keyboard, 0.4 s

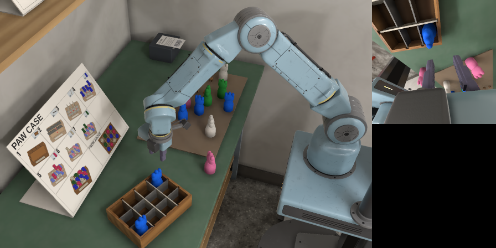R -71 929 851, -1 100 2, -77 -2 64, 35. Base. Camera 1866, 0 68 73, 100 -1 0

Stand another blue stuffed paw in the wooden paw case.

> d17 r2 w90 q10
